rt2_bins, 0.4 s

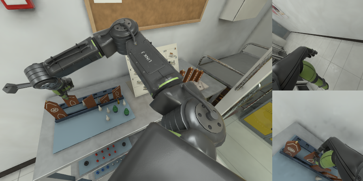R 561 -117 172, 0 0 -100, 90 -44 0, 0, tips 15 38 124, 16 56 125, 6 45 63, -10 42 57, -22 42 51. L 270 483 255, 0 0 -100, -85 -53 -1, 96, tips 15 12 123, 21 -106 124, 4 -106 125, -13 -107 122, -28 -104 102. Base. Head -52 46. Camera 71 -63 566, 43 -55 -72, -79 -61 0

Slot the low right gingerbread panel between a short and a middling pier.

0 106 86 176 128 128 128 255 128 128 128 128 128 128 128 128 128 128 128 128 128 128 128 128 128 128 128 128 128 0 128 128 128 128 128 128 128 128 128 128 128 128 128 128 128 128 128 128 128 128
